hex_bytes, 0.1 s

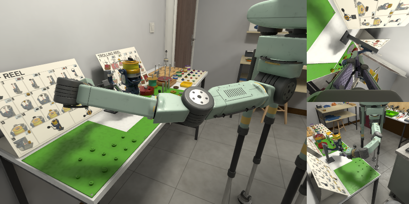R -223 268 693, 4 38 93, -40 -84 36, 0. Base. Camera 431, 0 41 91, 100 -1 0

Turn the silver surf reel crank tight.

6F47DA7A2800800800FF4800800800
